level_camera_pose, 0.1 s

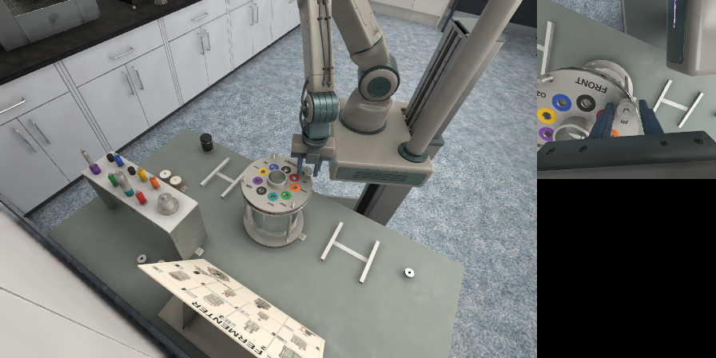R 132 605 532, 0 100 0, 99 0 -11, 37. Base. Camera 840, 2 77 64, 100 -3 0
R533651383500600500599500489037 B500500500

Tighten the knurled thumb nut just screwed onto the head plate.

R533651383500600500592500460020
